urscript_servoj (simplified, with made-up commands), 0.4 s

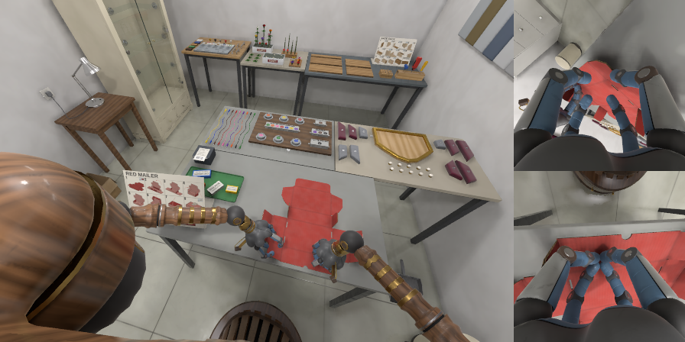R joints 70 40 -120 99 44 -71 -6, 481 -145 18, -2 20 -98, 61 78 14, 7, tips 0 -12 174, 14 0 176, 0 15 176, -13 0 175. L joints 74 52 -133 106 62 -38 -40, 450 81 71, 8 -60 -80, -10 79 -61, 56, tips 0 41 181, 34 0 179, 0 -34 179, -35 0 179. Torso joints 609. Base. Camera 104 30 1029, 60 23 -76, 36 -93 0
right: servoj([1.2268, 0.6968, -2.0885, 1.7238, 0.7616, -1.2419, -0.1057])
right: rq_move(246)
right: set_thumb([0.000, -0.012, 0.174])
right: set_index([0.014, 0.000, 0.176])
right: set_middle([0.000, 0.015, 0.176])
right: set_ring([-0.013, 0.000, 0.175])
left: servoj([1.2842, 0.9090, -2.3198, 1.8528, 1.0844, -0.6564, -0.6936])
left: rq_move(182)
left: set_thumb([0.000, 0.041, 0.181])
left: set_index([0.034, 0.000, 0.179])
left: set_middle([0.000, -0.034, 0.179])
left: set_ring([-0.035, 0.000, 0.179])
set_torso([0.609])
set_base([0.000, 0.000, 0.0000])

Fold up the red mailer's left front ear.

right: servoj([1.2255, 0.6896, -2.0914, 1.7097, 0.7649, -1.2268, -0.1146])
right: rq_move(238)
right: set_thumb([0.000, -0.017, 0.178])
right: set_index([0.015, 0.000, 0.177])
right: set_middle([0.000, 0.016, 0.177])
right: set_ring([-0.016, 0.000, 0.176])
left: servoj([1.2762, 0.9027, -2.3080, 1.8614, 1.2375, -0.5723, -0.8103])
left: rq_move(200)
left: set_thumb([0.000, 0.028, 0.176])
left: set_middle([0.000, -0.035, 0.179])
set_torso([0.608])
set_base([0.000, 0.000, -0.0003])
